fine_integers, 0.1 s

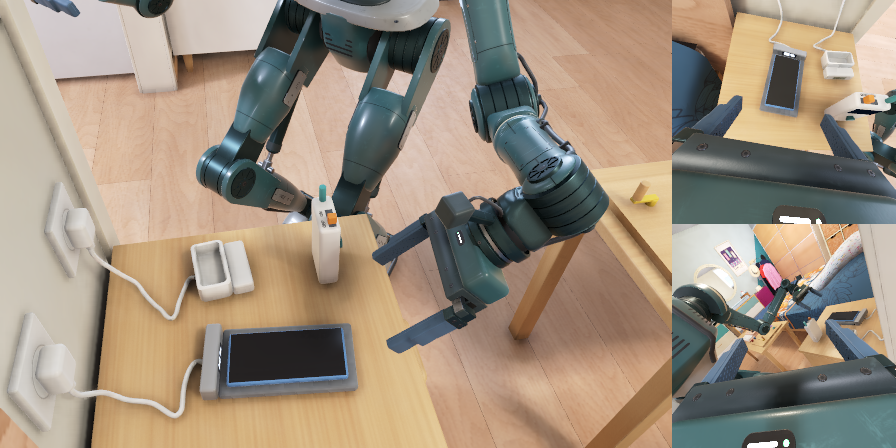R 353 -130 326, -1 100 -7, 93 -2 -36, 110. L 453 395 133, 44 -56 -70, -79 -61 -1, 110. Camera 792 524 615, -59 -36 -72, -55 84 3
35346,-13002,32571,-14160,-9763,-8967,11000,45347,39485,13273,23546,-11595,9956,11000

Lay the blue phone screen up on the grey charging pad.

done
